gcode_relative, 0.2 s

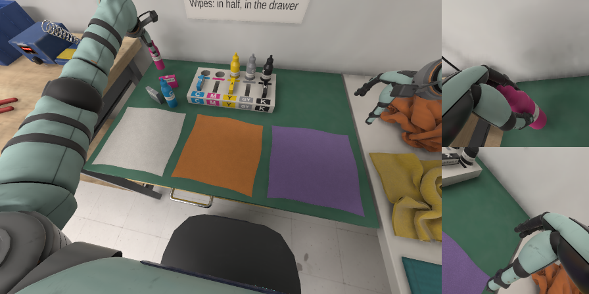R 520 -290 942, 0 0 -100, 100 0 0, 81, tips 13 -8 104, 18 86 105, 3 86 106. L 765 401 902, 12 -17 -98, -80 -60 1, 29, tips 13 -17 104, 18 -58 105, 3 -58 105. Base. Head 10 48. Camera 198 14 1240, 45 12 -89, 17 -98 -4

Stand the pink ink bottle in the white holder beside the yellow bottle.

T1 G91 G1 X0.0 Y0.0 Z0.0 A0.0 B0.0 C0.0 S80.4
T2 G91 G1 X-4.7 Y-28.8 Z17.1 A0.1 B-0.5 C-3.7 S13.7
T2 M100 (thumb) 0.0 -3.0 -1.0
T2 M100 (index) 0.1 2.1 -0.9
T2 M100 (middle) -0.1 1.1 0.0
